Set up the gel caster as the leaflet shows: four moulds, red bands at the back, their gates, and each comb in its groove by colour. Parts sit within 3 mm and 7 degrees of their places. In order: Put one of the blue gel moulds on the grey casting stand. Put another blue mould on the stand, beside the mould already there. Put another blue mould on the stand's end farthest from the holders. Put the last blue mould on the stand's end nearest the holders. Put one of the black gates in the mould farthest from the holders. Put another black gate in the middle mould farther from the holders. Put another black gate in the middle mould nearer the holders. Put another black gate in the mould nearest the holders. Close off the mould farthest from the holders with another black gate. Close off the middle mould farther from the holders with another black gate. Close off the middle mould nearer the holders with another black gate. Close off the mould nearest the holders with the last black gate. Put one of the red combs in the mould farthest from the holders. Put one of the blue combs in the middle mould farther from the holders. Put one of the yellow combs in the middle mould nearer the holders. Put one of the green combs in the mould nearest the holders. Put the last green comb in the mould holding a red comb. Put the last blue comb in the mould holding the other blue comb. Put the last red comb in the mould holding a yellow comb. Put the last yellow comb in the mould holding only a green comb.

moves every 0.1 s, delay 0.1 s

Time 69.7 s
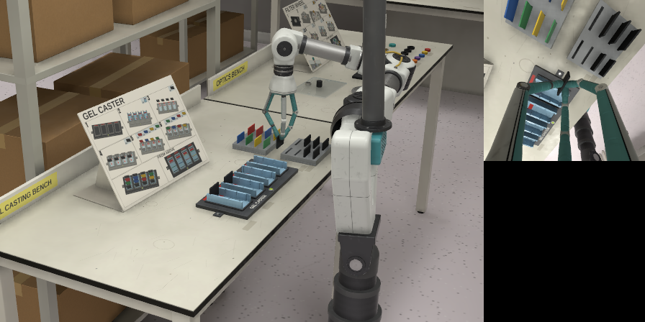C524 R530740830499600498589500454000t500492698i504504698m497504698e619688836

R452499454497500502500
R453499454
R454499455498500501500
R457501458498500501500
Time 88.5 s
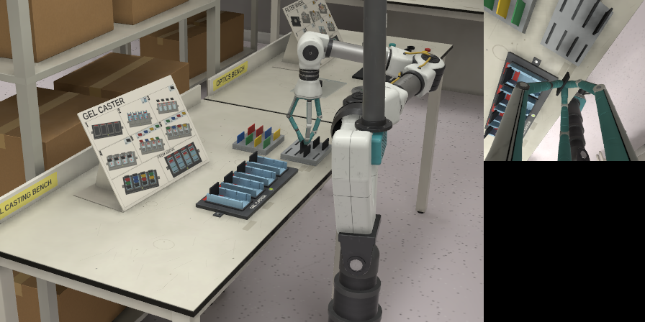C524 R549740820500600499589500455000t500491698i503503699m496503698e638684824

R460499443498500501500
R460499443497500501500
R461499442
R461499442498500501500
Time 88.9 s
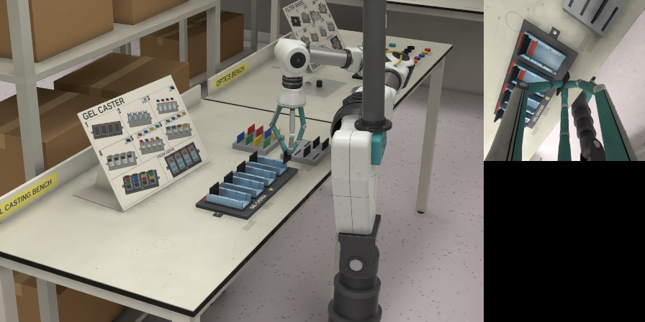C524 R535740801499600497589500455000t500491698i503503699m496503698e618686836

R461499442498500501500
R461499442498500501500e417505511
R461499442498500501500e416504504
R461498442498500501500
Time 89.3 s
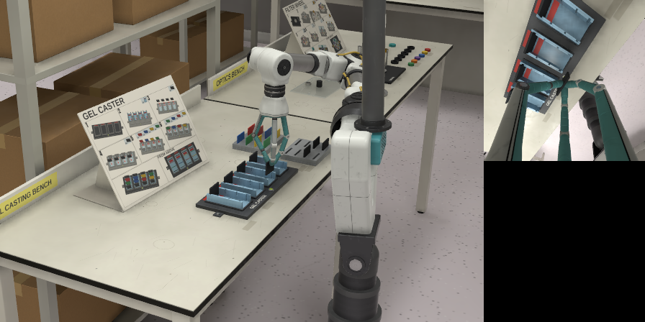C524 R521740781498600495589499455000t500491698i503503699m496503698e587689843

R462499443498500501500
R463499445498500501500
R470504454
R480512467
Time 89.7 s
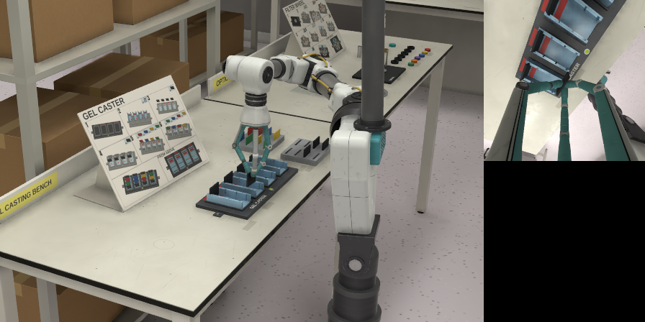C524 R508740761498600494589499455000t500491698i503503699m496503698e556690840

R490516482
R497512492
hold
R501501499
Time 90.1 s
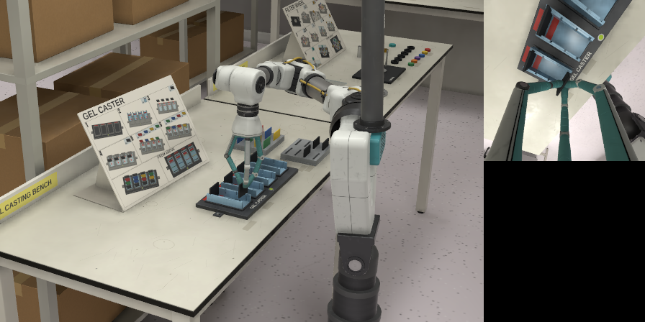C524 R503745755498600493589499455000t500491698i503503699m496503698e544692836

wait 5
R501499498
hold
hold
R502501498500499500500
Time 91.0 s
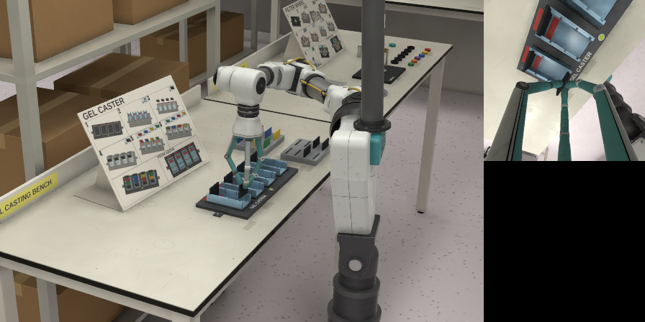C524 R504745755497600493589499455000t500491698i503503699m496503698e545693836

R502502498
R502503498500499500500
R501502498
R502502499
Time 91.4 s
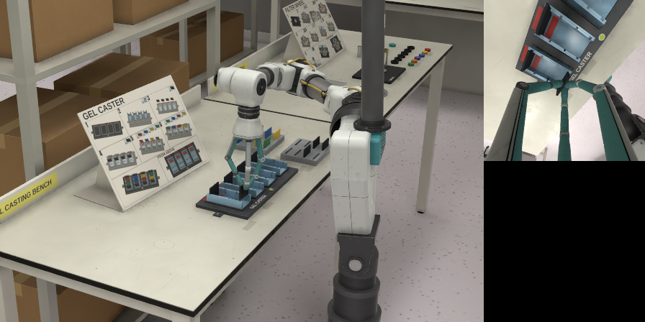C524 R504746755497600493590499456000t500491698i503503699m496503698e545693836

R502501500
R502502500501500500500
R500503498502500499500
R499504496504500498500e492498498
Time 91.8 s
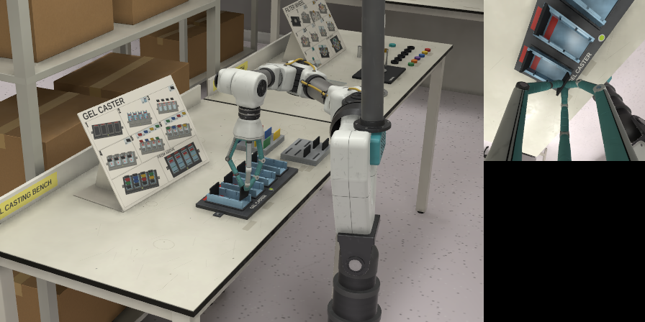C524 R504747755497600493590499456000t500491698i503503699m496503698e546694837

R498505496505500498500
R499506496505500498500
R500508496504500498500
R500509497
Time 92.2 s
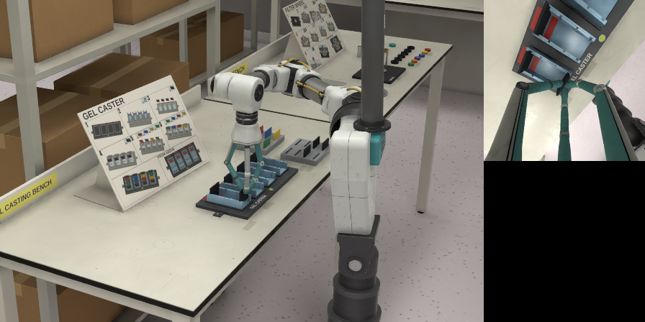C524 R504750755500600499590499456000t500491698i503503699m496503698e541693835

R500509498
hold
hold
hold
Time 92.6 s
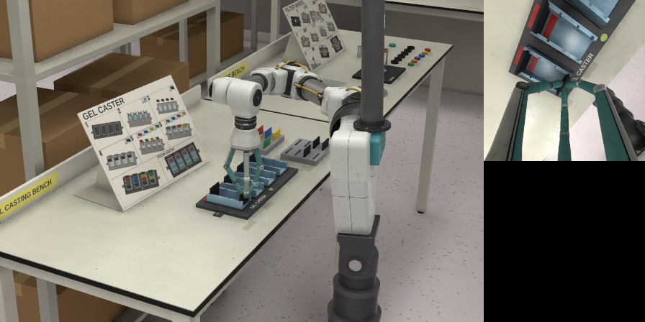C524 R504752754501600500590499456000t500491698i503503699m496503698e539694834

Rt500513496i484490492m516490493
Rt500499500i500500501m500500501
Ri501500500m499500500
Rt500499500i501500500m499500500
Rt500499500i501500499m499500499
Rt500498499i502501499m498501499
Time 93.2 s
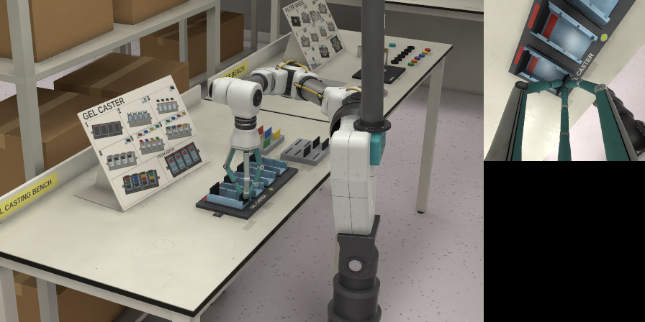C524 R504752754501600500590499456004t500489698i505505699m494505699e539694834

Rt500496499i503501499m497502499
Rt500497500i503501500m497501500
R501499498i505502501m496502501
Rt500500501i506502500
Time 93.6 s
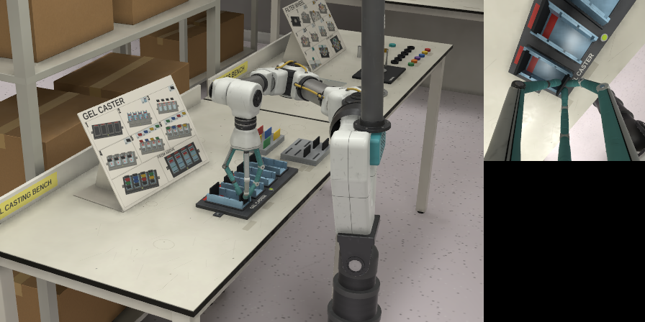C524 R504753755501600500590499456010t500485697i508506699m491506698e539694834

R501492498t500500501i505502500m497501501
R501480499
R505474505t500499501i501500501
R512476516
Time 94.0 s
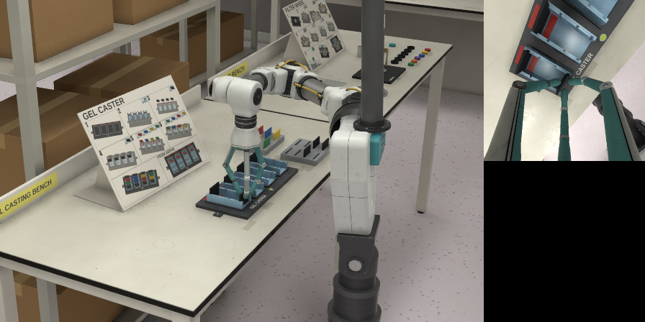C524 R504750754501600500590499456017t500485699i513508699m487507699e539693834

R522484531
R531491543
R536496551
R539499554
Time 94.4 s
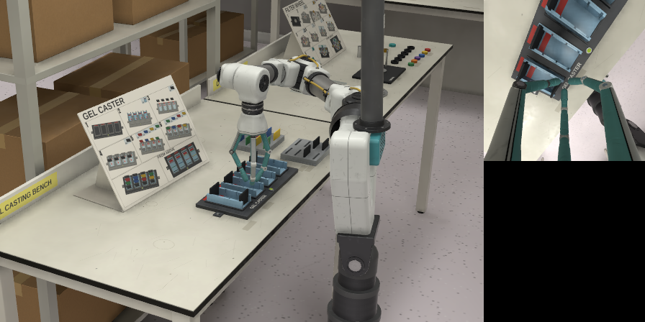C524 R510744764500600499590499456018t500484699i514508700m487507699e552691839

R539499555
R539499555
R538498554
R538499554
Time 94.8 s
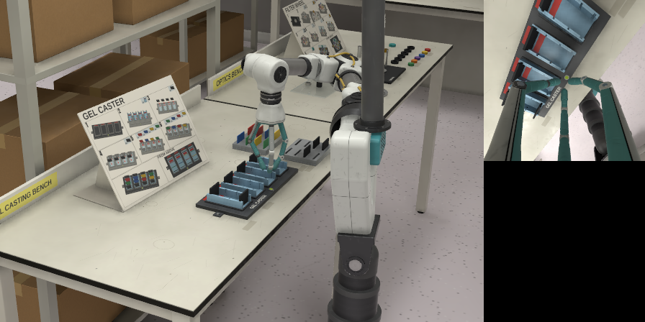C524 R523744783500600499590499456018t500484699i514508700m487507699e585690843

R538499554501501500500e590493477
R538499555e582493471
R538498554e575495468
R538499555e565496467
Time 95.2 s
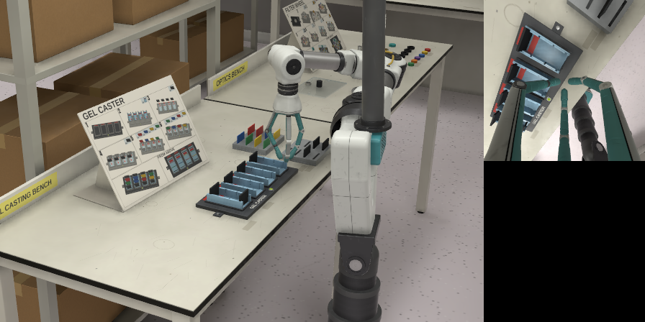C524 R536744803500600499589499455018t500484699i514508700m487507699e616687837

R538498555e557497467
R538499555e547498469
R538499555e540499471
R538499555e533500474
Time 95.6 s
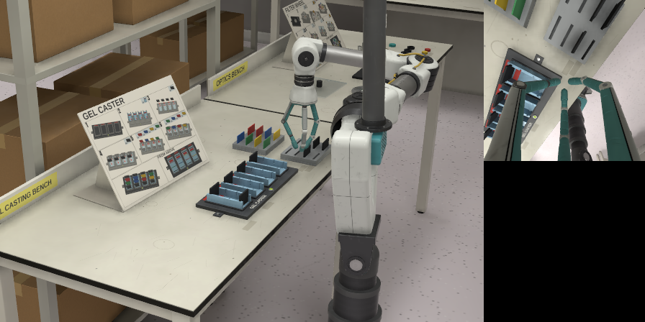C524 R549744823500600499589500455018t500484699i514508700m487507699e637686826

R539498555e528501477
R539498555501501500500e521500481
R536500551e515499486
R531505545e512500489
